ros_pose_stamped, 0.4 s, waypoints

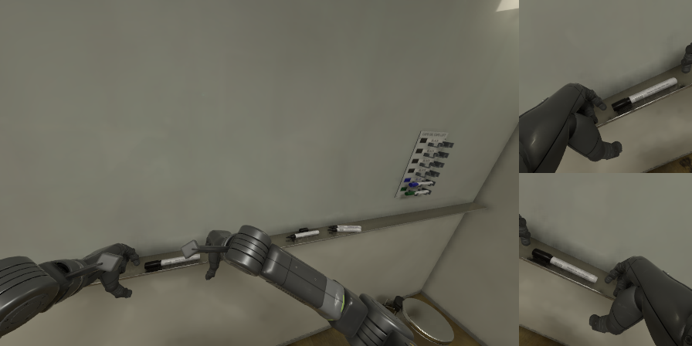R 607 -24 824, 18 30 -94, 98 3 20, 40, tips 15 9 124, 15 84 125, 6 44 74, -10 41 66, -22 39 59. L 603 156 824, 20 -29 -93, -98 -3 -20, 39, tips 15 -9 124, 15 -84 126, 6 -43 74, -10 -40 66, -22 -40 58. Base. Head -17 6. Camera 225 -27 1232, 89 -29 -35, -28 -96 8
right_pose: {position: {x: 0.6073, y: -0.0243, z: 0.8236}, orientation: {x: -0.676, y: -0.715, z: -0.175, w: 0.039}}
right_gripper: {position: 0.0399}
right_thumb: {thumb_x: 0.0150, thumb_y: 0.0091, thumb_z: 0.1242}
right_index: {index_x: 0.0149, index_y: 0.0843, index_z: 0.1252}
right_middle: {middle_x: 0.0059, middle_y: 0.0437, middle_z: 0.0739}
right_ring: {ring_x: -0.0099, ring_y: 0.0406, ring_z: 0.0659}
right_little: {little_x: -0.0216, little_y: 0.0395, little_z: 0.0587}
left_pose: {position: {x: 0.6032, y: 0.1563, z: 0.8236}, orientation: {x: 0.696, y: -0.695, z: 0.177, w: 0.035}}
left_gripper: {position: 0.0395}
left_thumb: {thumb_x: 0.0153, thumb_y: -0.0092, thumb_z: 0.1243}
left_index: {index_x: 0.0152, index_y: -0.0841, index_z: 0.1256}
left_middle: {middle_x: 0.0060, middle_y: -0.0432, middle_z: 0.0742}
left_ring: {ring_x: -0.0101, ring_y: -0.0399, ring_z: 0.0658}
left_little: {little_x: -0.0218, little_y: -0.0400, little_z: 0.0584}
base: {forward: 0.0000, left: 0.0000, turn_left: 0.000}
head: {pan: -0.300, tilt: 0.101}

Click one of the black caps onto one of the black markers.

right_pose: {position: {x: 0.6073, y: -0.0243, z: 0.8116}, orientation: {x: -0.676, y: -0.715, z: -0.174, w: 0.040}}
right_gripper: {position: 0.0401}
right_thumb: {thumb_x: 0.0150, thumb_y: 0.0086, thumb_z: 0.1238}
right_index: {index_x: 0.0150, index_y: 0.0839, index_z: 0.1249}
right_middle: {middle_x: 0.0057, middle_y: 0.0440, middle_z: 0.0739}
right_ring: {ring_x: -0.0099, ring_y: 0.0398, ring_z: 0.0659}
right_little: {little_x: -0.0216, little_y: 0.0396, little_z: 0.0589}
left_pose: {position: {x: 0.6032, y: 0.1563, z: 0.8136}, orientation: {x: 0.696, y: -0.695, z: 0.177, w: 0.036}}
left_gripper: {position: 0.0390}
left_thumb: {thumb_x: 0.0153, thumb_y: -0.0093, thumb_z: 0.1244}
left_index: {index_x: 0.0153, index_y: -0.0839, index_z: 0.1255}
left_middle: {middle_x: 0.0060, middle_y: -0.0433, middle_z: 0.0743}
left_ring: {ring_x: -0.0101, ring_y: -0.0399, ring_z: 0.0659}
left_little: {little_x: -0.0209, little_y: -0.0393, little_z: 0.0591}
base: {forward: 0.0000, left: -0.0001, turn_left: 0.000}
